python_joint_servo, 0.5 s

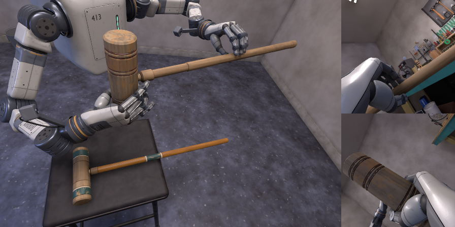R joints 6 37 4 106 143 -56 11, 393 -138 966, -28 91 32, 95 22 22, 35, tips 16 27 123, 21 94 127, 4 59 125, -12 74 122, -28 103 103. L joints 64 78 -66 131 -20 -32 100, 509 162 993, 84 -30 -45, -42 18 -89, 21, tips 16 -28 125, 21 -65 125, 4 -65 126, -12 -64 122, -28 -61 109. Torso joints 402. Camera 671 -355 1245, -38 56 -73, 75 66 12
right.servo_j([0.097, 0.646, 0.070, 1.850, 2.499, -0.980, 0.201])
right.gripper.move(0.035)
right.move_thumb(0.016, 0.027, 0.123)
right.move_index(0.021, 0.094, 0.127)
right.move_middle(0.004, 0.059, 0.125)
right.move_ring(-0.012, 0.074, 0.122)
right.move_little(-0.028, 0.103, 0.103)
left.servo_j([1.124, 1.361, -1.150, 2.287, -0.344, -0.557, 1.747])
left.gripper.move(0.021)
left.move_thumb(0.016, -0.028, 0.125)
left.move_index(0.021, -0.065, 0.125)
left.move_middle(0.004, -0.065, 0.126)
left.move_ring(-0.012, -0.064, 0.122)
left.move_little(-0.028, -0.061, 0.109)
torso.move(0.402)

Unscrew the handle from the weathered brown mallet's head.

right.servo_j([0.104, 0.630, 0.067, 1.842, 2.507, -0.987, 0.178])
right.gripper.move(0.020)
right.move_thumb(0.014, 0.044, 0.119)
right.move_index(0.023, 0.088, 0.128)
right.move_middle(0.005, 0.049, 0.121)
left.servo_j([1.696, 1.299, -1.422, 2.195, 0.790, -0.690, 0.955])
left.gripper.move(0.006)
left.move_thumb(0.018, -0.060, 0.112)
left.move_index(0.021, -0.047, 0.120)
left.move_middle(0.004, -0.055, 0.122)
left.move_ring(-0.012, -0.060, 0.121)
